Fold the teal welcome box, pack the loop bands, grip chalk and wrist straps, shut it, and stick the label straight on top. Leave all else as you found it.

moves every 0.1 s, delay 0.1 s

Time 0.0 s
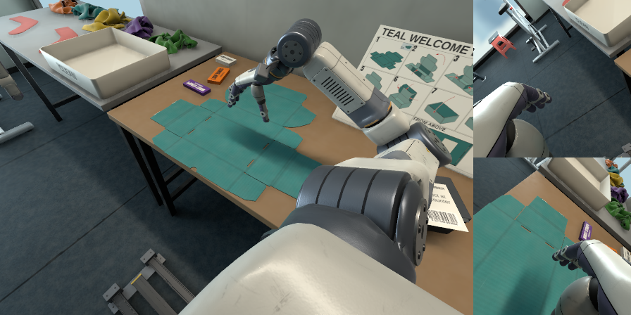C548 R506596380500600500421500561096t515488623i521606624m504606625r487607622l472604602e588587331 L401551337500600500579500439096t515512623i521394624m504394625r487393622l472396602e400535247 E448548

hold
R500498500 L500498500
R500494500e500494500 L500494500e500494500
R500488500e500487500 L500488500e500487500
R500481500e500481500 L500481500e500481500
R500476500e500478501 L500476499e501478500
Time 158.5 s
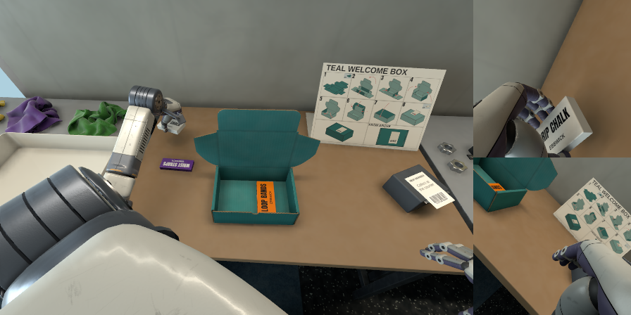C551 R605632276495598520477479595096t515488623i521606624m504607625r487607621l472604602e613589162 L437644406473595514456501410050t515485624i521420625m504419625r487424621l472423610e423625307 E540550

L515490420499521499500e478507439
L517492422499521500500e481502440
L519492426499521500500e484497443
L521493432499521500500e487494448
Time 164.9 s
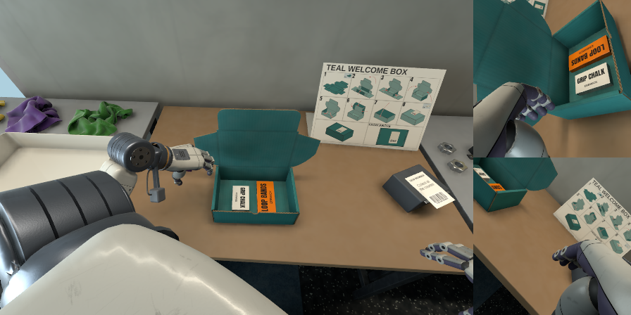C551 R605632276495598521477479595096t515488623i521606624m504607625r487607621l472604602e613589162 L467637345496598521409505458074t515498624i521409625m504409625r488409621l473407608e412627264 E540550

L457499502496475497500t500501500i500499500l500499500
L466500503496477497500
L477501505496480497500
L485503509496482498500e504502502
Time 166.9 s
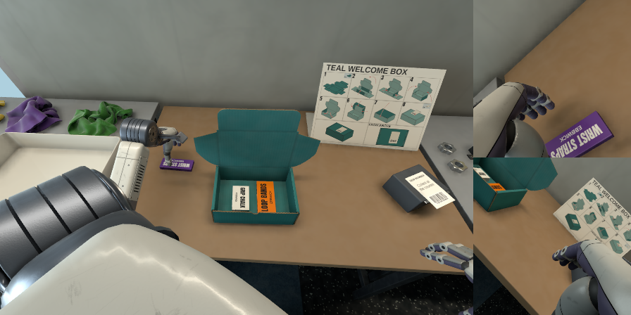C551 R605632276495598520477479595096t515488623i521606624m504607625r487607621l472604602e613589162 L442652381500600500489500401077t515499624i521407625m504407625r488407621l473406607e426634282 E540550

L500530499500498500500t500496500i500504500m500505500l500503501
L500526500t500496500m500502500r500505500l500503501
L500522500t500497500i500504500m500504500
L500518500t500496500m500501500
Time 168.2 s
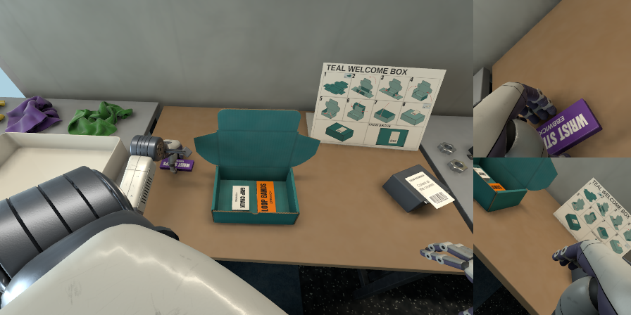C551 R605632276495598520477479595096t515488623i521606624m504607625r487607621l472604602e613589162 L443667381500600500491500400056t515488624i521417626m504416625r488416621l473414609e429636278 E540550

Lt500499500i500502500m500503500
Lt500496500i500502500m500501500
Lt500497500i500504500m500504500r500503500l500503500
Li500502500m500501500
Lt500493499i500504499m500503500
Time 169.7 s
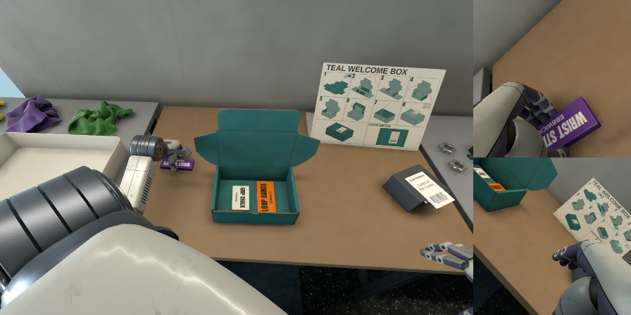C551 R605632276495598520477479595096t515488623i521606624m504607625r487607621l472604602e613589162 L443667381500600500491500400040t515480624i521424625m504424625r488424622l473427609e429635278 E540550

L500475500
L500476499
L500475494500501500500
L500473487500504500500
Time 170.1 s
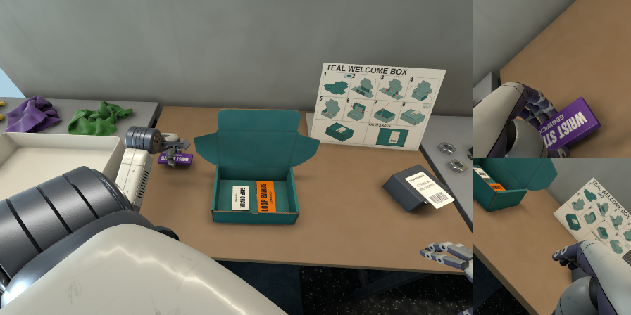C551 R605632276495598520477479595096t515488623i521606624m504607625r487607621l472604602e613589162 L443658381500600500491500400040t515480624i521425625m504424625r488424622l473427609e428635280 E540550

L501471470500510500500
L502469455500515500500e482493472
L503470442499520500500
L505471438499524499500
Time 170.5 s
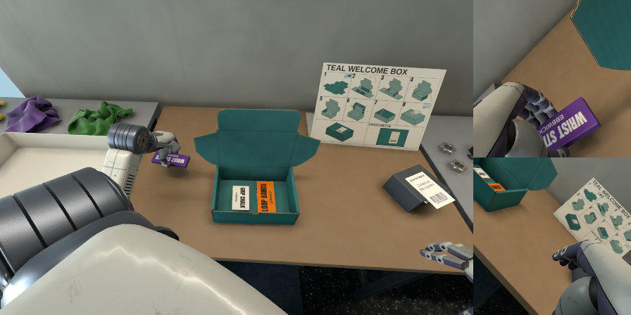C551 R605632276495598520477479595096t515488623i521606624m504607625r487607621l472604602e613589162 L443646368499600501476501403040t515480624i521425625m504424625r488424622l473427609e422633274 E540550

L507477444499525499500
L509483456499524500500
L512491473499522500500
L515496489499520500500
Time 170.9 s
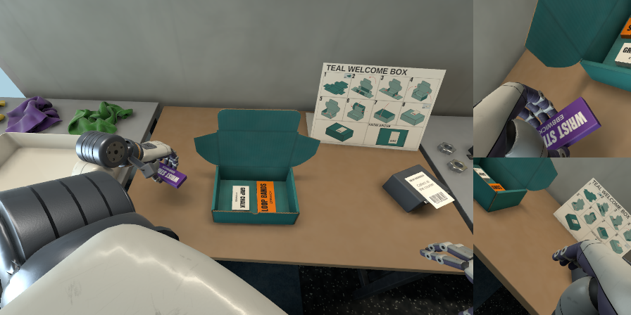C551 R605632276495598521477479595096t515488623i521606624m504607625r487607621l472604602e613589162 L446638349500600500449500414040t515480624i521425625m504424625r488424622l473427609e414627260 E540550

L520500497499518499500
L524501499500518499500
L530501499500518500500
L535500499500518500500e500502524
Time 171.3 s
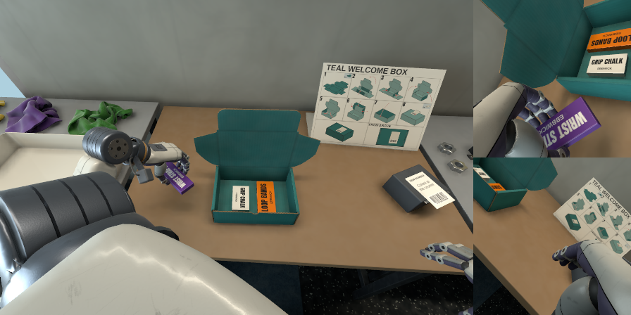C551 R605632276495598520477479595096t515488623i521606624m504607625r487607621l472604602e613589162 L455637345500600500426500433040t515480624i521425625m504424625r488424622l473427609e409625262 E540550

L539500498500518500500e504504527
L543501498500518499500
L548502499500518500500
L551502499500517500500
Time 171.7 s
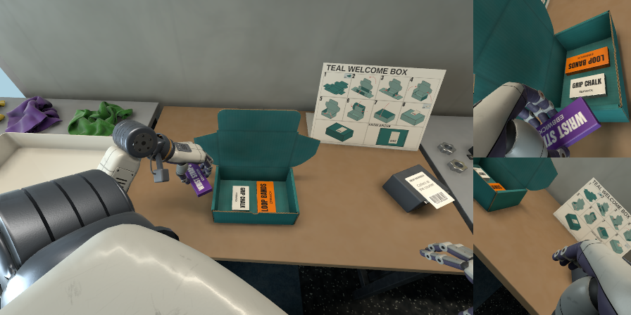C551 R605632276495598520477479595096t515488623i521606624m504607625r487607621l472604602e613589162 L471637345500600500411500454040t515480624i521425625m504424625r488424622l473427609e410626273 E540550

L556503499500518500500
L559503499500518499500t499488498r500502499e525507542
L563504499500518499500e534508543
L566504499500518499500e541507542
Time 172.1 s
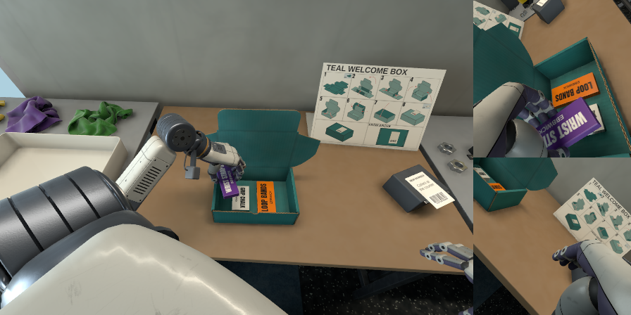C551 R605632276496598520477479595096t515488623i521606624m504607625r487607621l472604602e613589162 L494639345499600500403499477040t515480624i521425625m504424625r488424621l473427609e416627290 E540550

L569505500500518499500e548505541
L566506501500516499500e550504534
L545504500500511499500
hold
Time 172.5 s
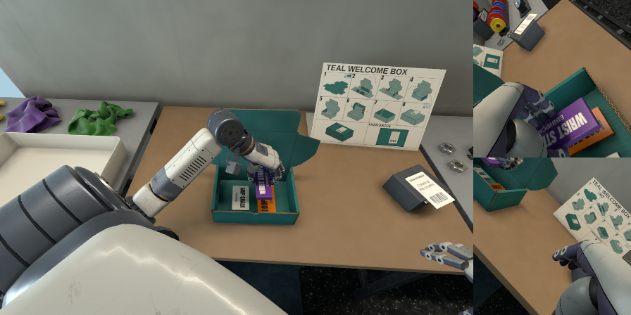C551 R605632276496598520477479595096t515488623i521606624m504607625r487607621l472604602e613589162 L517641345499600500400499498040t515480624i521425625m504424625r488424621l473427609e434630306 E540550

hold
L498500500
hold
L501507501
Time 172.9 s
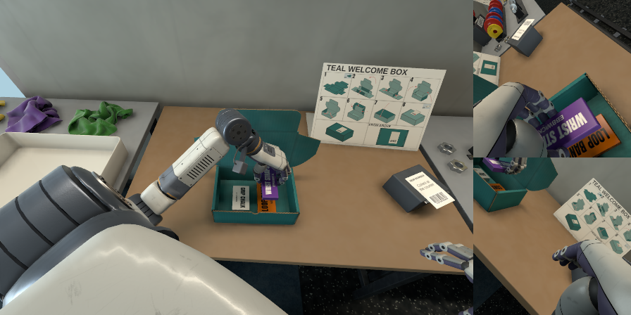C551 R605632276496598520477479595096t515488623i521606624m504607625r487607621l472604602e614589162 L522641345500600500400500503040t515480624i521425625m504424625r488424621l473427609e438630308 E540550

L501519500
L500528500
L499530500
L499527501t501489498r500501500
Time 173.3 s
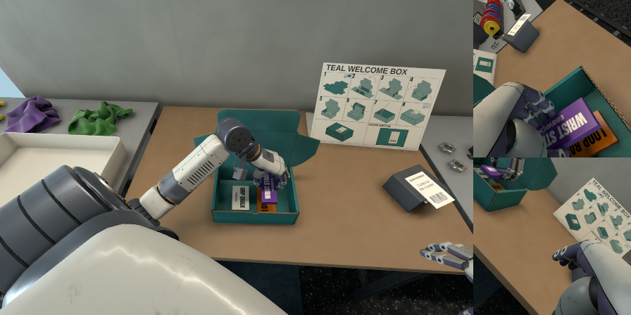C551 R605632276495598520477479595096t515488623i521606624m504607625r487607621l472604602e613589162 L522649345500600500400500502040t515480624i521425625m504424625r488424621l473427609e437631306 E540550

L500523500
L500520500
L500518500
L500515500
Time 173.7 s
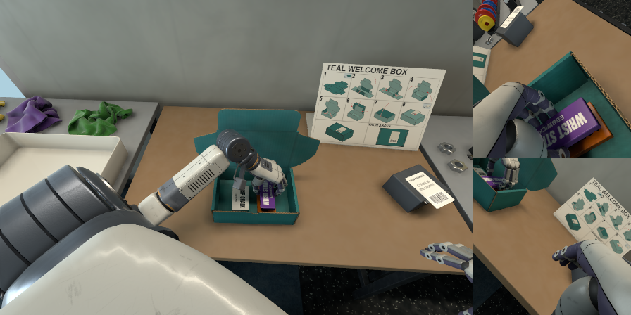C551 R605632276495598520477479595096t515488623i521606624m504607625r487607621l472604602e613589162 L522657345500600500400500502040t515480624i521425625m504424625r488424621l473427609e435632302 E540550

L500511500
L500506500t500494499i500504500m500501500r500501500
Lt499500500i500501500m500501500r500501500
Lt500502500i500498500m500498500r500498500l500498500
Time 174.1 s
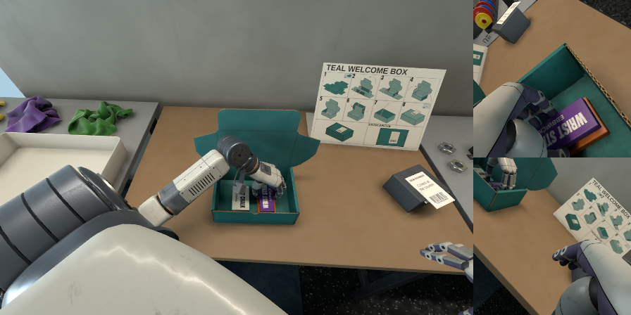C551 R605632276495598520477479595096t515488623i521606624m504607625r487607621l472604602e613589162 L522662345500600500400500502041t515480624i521424626m504424625r488424621l473427609e435632301 E540550

L500500500
Lm500498500r500498500l500498500
Lt500503500i500497500m500497500r500496500l500496500
Li500497500m500499500r500498500
Lt500504500i500498500m500499500l500494500
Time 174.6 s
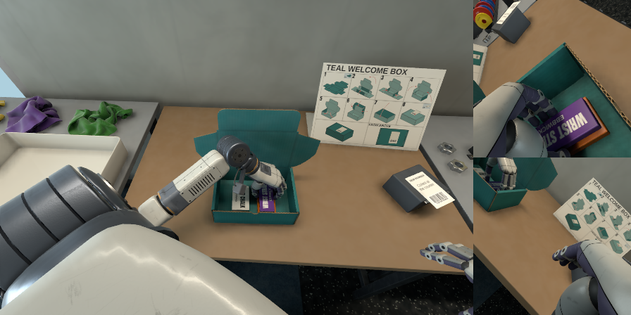C551 R605632276495598520477479595096t515488623i521606624m504607625r487607621l472604602e613589162 L522662345500600500400500502047t515483624i521421626m504421625r488420621l473424609e435632301 E540550

Ll500495500
hold
Lt500504500i500497500m500497500r500497500l500495500
hold
hold
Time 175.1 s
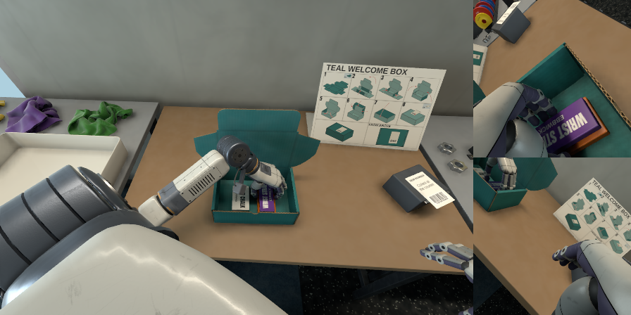C551 R605632276495598520477479595096t515488623i521606624m504607625r487607621l472604602e613589162 L522662345500600500400500502052t515487624i521419626m504420625r488419621l473417609e435632301 E540550

hold
hold
hold
L500485500e503500503
L500469500e504498508
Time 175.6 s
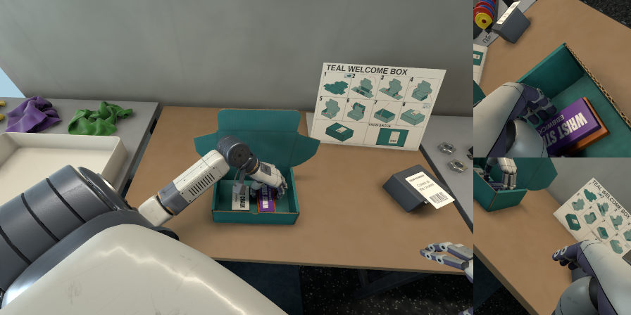C551 R605632276495598520477479595096t515488623i521606624m504607625r487607621l472604602e613589162 L522662345500600500400500502057t514489624i521417626m504418625r488417621l473414609e435632301 E540550

L500462500e505496513
L500465500e504495514
L500470500e505495513
L500473499e505496512
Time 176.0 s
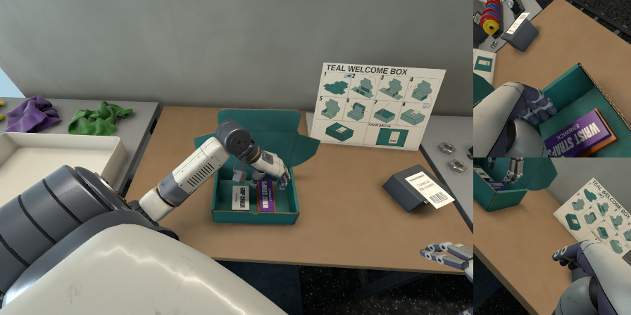C551 R605632276495598520477479595096t515488623i521606624m504607625r487607621l472604602e613589162 L522648345500600500400500502057t514489624i521417626m504418625r488417621l473414609e436631305 E540550

L498476493e502498507
L497479483
L495482470
L493486462
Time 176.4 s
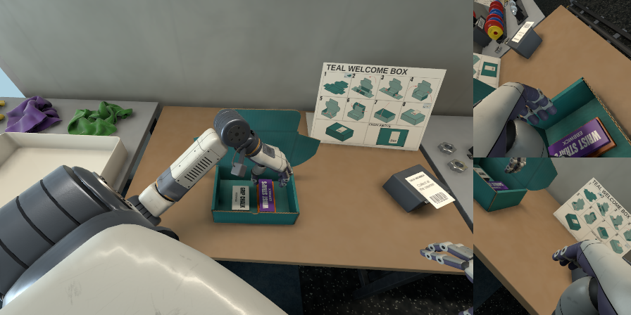C551 R605632276495598520477479595096t515488623i521606624m504607625r487607621l472604602e613589162 L521639342500600500400500502057t514489624i521417626m504418625r488417621l473414609e437630307 E540550

L495492471
L498497488
L500500499
hold
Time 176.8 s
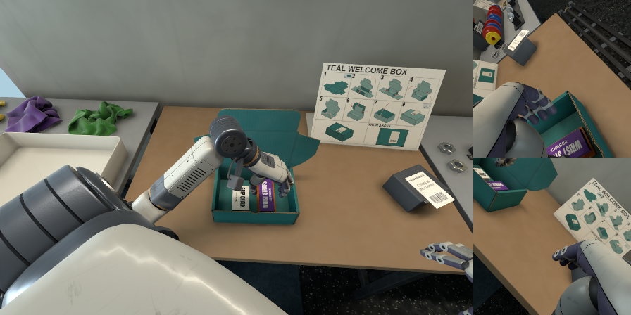C551 R605632276495598521477479595096t515488623i521606624m504607625r487607621l472604602e613589162 L519635331500600500400500502057t514489624i521417626m504418625r488417621l473414609e434631304 E540550

hold
B501499504
B503496514
B506491528
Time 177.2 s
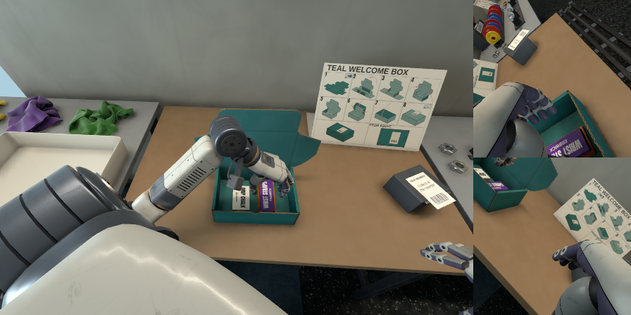C551 R605632276496598520477479595096t515488623i521606624m504607625r487607621l472604602e613589162 L519635332500600500400500502057t514489624i521417626m504418625r488417621l473414609e435631304 E540550

B509487542
B512483555
B514479565
B514475571
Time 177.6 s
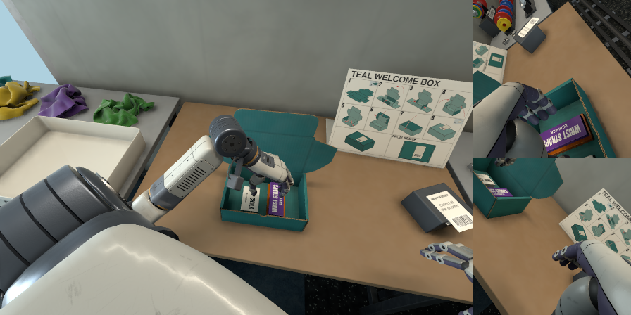C551 R605632276495598520477479595096t515488623i521606624m504607625r487607621l472604602e613589162 L519635332500600500400500502057t514489624i521417626m504418625r488417621l473414609e434631304 E540550

B513473575
B512474574
B510475573
B507476566
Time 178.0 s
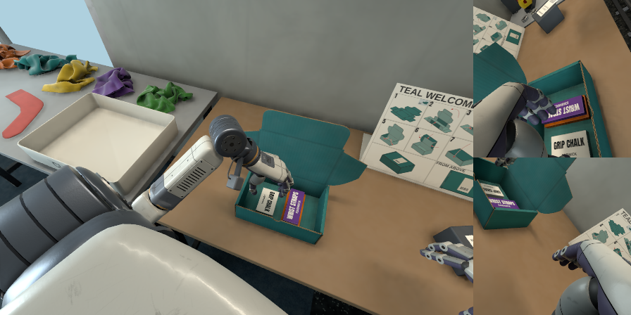C550 R605632276495598520477479595096t515488623i521606624m504607625r487607621l472604602e610589160 L519635332500600500400500502057t514489624i521417626m504418625r488417621l473414609e435631306 E540550

B505479556
B504484544
B502490529
B501495514
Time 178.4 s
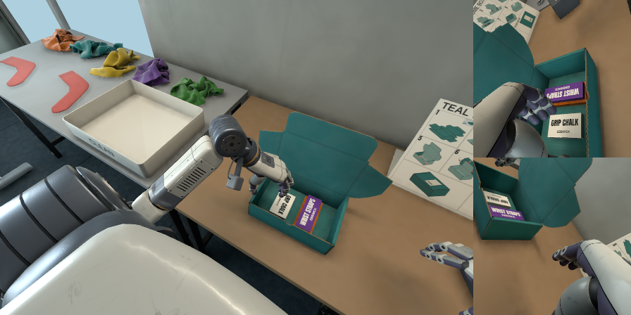C550 R605632276495598520477479595096t515488623i521606624m504607625r487607621l472604602e612589162 L519635332500600500400500502057t514489624i521417626m504418625r488417621l473414609e434631305 E540550

hold
hold
hold
hold
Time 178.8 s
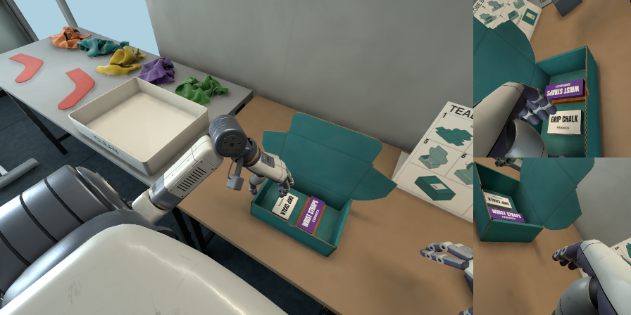C551 R605632276495598520477479595096t515488623i521606624m504607625r487607621l472604602e613589162 L519635331500600500400500502057t514489624i521417626m504418625r488417621l473414609e434631304 E540550

hold
E496500
E477499
E446497
E414495
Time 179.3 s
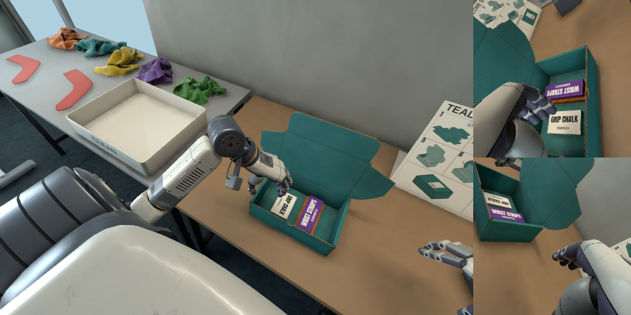C551 R604632278495598520475479594096t515488623i521606624m504607625r487607621l472604602e615589165 L517635332500600500400500500057t514489624i521417626m504418625r488417621l473414609e433631302 E539550

E394494
E393494
E414495
E447497
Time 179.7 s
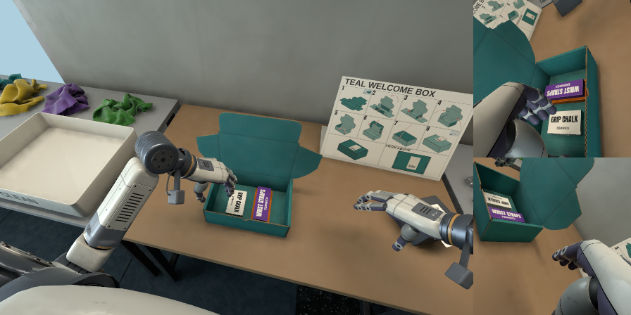C549 R583632310489598518446479581096t515488623i521606624m504607625r487607621l472604602e630590206 L484636332500600500405500468057t514489624i521417626m504418625r488417621l473414609e414631277 E520549

hold
hold
hold
hold
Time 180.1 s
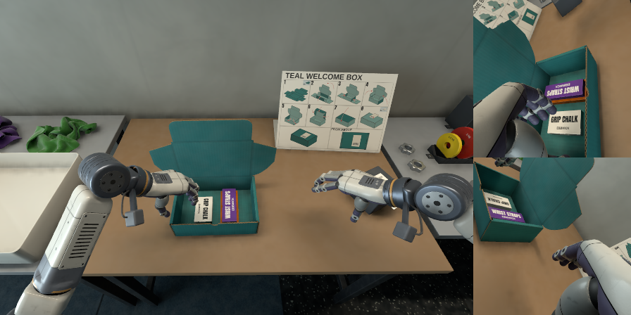C549 R562633328485598514428479566096t515488623i521606624m504607625r487607621l472604602e633590238 L460636326500600500416500446057t514489624i521417626m504418625r488417621l473414609e405631256 E506548

hold
hold
R497499508505496498500 L472495499506503501500t501504500i500496500m500496500r500496500l500499500
R494498516511493496500 L444490498513507502500t501505500i500494500m500494500r500494500l500496500e466485468
R491498520514491494500 L429488497516509503500t500507500i500493500m500493500r500493500l500496499e463481458
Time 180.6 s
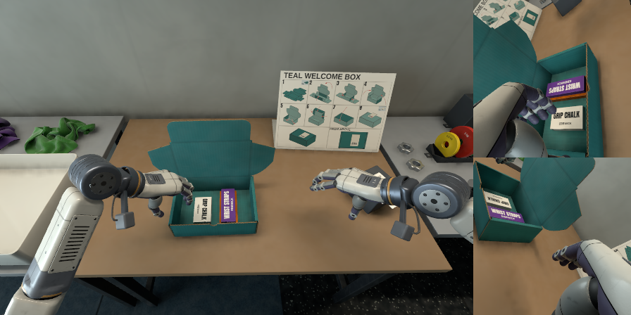C549 R561633329485598516426478564096t515488623i521606624m504607625r487607621l472604602e632591239 L457635326500600503415501447059t515490625i521416626m504417625r488416621l473414609e402631254 E506548

R490498519514491494500 L432489497516509503500t500505500m500494500r500495500l500497499e473483459
R492499520515490494500 L438490498516508504500t500506500i500494500m500494500r500494500l500494498e481485463
R493499521515490494500 L443491500516508504500t500506500i500494500m500494500r500494500l499493498e489489468
R493499521515490494500 L449492500516509504500t500507500i500494500m500494500r500493500l499493497e495493475
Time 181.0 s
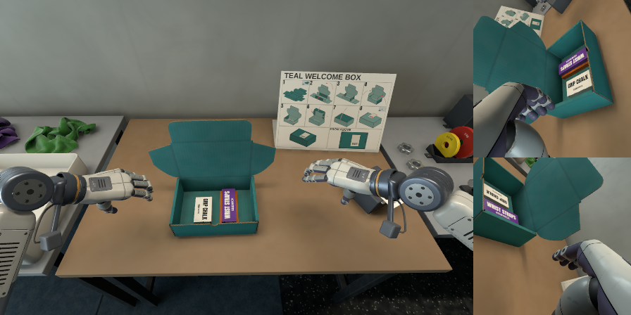C549 R558632339490593536416473547096t515488623i521606624m504607625r487607621l472604602e629596243 L427630326497596528409509460076t515499625i521407626m504407625r488407621l473406607e391624238 E506548

R492499520515490493500 L455493501516509504500t500506500i500495500m500494500r500494500l500495498
R492499520516490493500 L462495501516509504500t500506500i500494500m500494500r500494500l500495497
R492499520515490494500 L469496502515508504500t500506499i500495499m500494500r500494500l500494497
R493499521515490494500 L477498502515508504500t500505499i500495499m500494500r500494500l499495497
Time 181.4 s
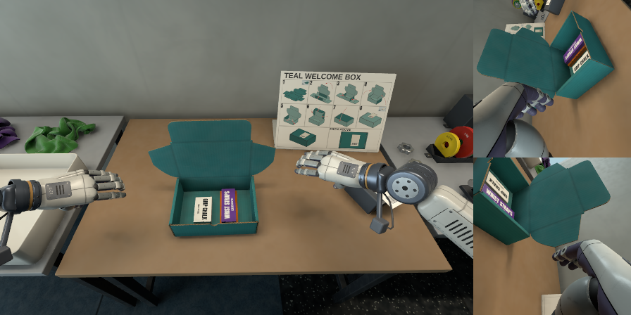C549 R555631346492585551409473531096t515488623i521606624m504607625r487607621l472604602e626600248 L411627327498589546405512473091t515506625i521400626m504400625r488400622l472401605e390622229 E506548

R493499521516490494500 L485499504514508504500t500504499i500496499m500495500
R493499520516490494500 L492501507514509503500l500499499
R493499520515490494500 L497501511514509503500r500499500
R493499521515490493500 L500502519515508503500
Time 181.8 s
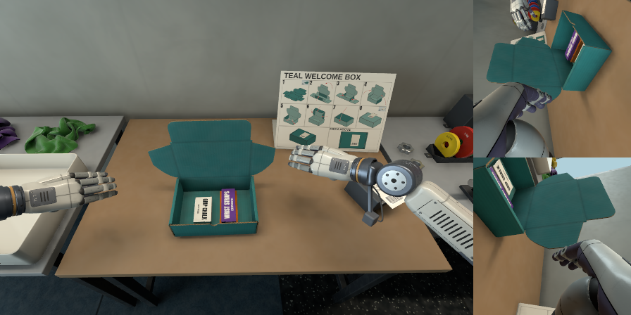C549 R552630356490572569403477510096t515488623i521606624m504607625r487607621l472604602e622603253 L404626330501576565401512488096t515512623i521394624m504394626r487394622l473399604e392623226 E506548

R493500522516490493500 L502502528515508503500
R493500521515490494500 L504503537515508503500
R493500521515490494500 L506503543515509503500
R494499521515490494500 L509504549516509503500
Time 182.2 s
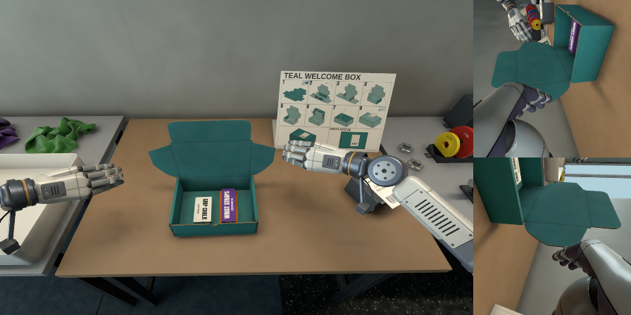C549 R549629365485557581401485492096t515488623i521606624m504607625r487607621l472604602e618607258 L405627342506561579400508502096t515512623i521394624m504394626r487393622l473399604e394626233 E506548

R494499522515490494500 L513504553516508503500
R494500522514490494500 L519505557516508503500
R494500520513491494500 L521505555515508503500
R496500513509494496500 L515504536510505502500
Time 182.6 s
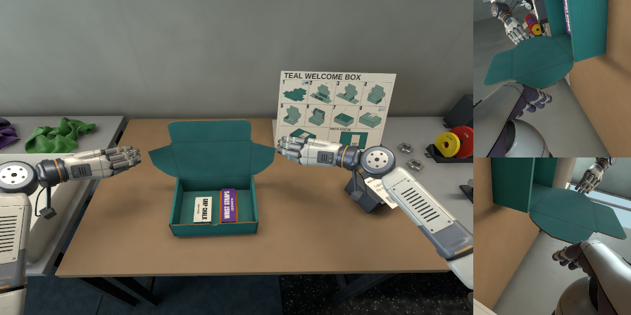C549 R546628374477542588403496476096t515488623i521606624m504607625r487607621l472604602e611611264 L412628364515543589401502515096t515512623i521394624m504394626r487393622l473399604e397628250 E506548

R498499505 L507502514
R500499499501500500500
R500499498
hold
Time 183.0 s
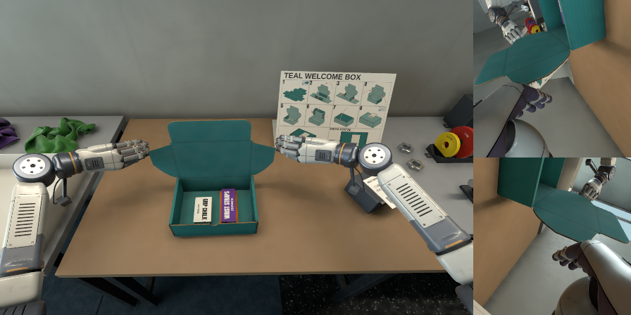C549 R545628377475537589404500473096t515488623i521606624m504607625r487607621l472604602e608613266 L414628371517537591402500518096t515512623i521394624m504394626r487393622l473399604e400628257 E506548

L500500501
L500500501
R500501501
L499500500
